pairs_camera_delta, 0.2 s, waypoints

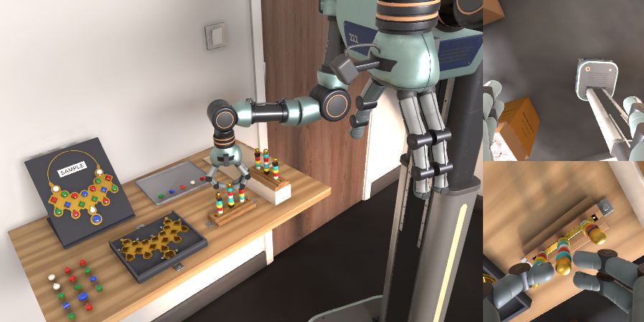R -36 80 1176, 7 86 50, 99 -10 3, 17, tips 0 -18 129, 12 17 130, -12 17 130. L 181 -10 485, 8 87 49, -29 -45 84, 126, tips 0 75 145, 12 -74 147, -12 -74 147. Base. Camera 739, -8 -87 -49

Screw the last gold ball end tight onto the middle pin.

R: position x=+0 y=+1 z=+0 rotation rx=+0.0 ry=+0.0 rz=+0.1 grip=+1 thumb thumb_x=+0 thumb_y=+0 thumb_z=+0 index index_x=+0 index_y=+0 index_z=+0 middle middle_x=+0 middle_y=+0 middle_z=+0 | L: position x=+0 y=+0 z=+0 rotation rx=-0.1 ry=+0.0 rz=+0.0 | base forward=+0 left=+0 turn_left=+0.0
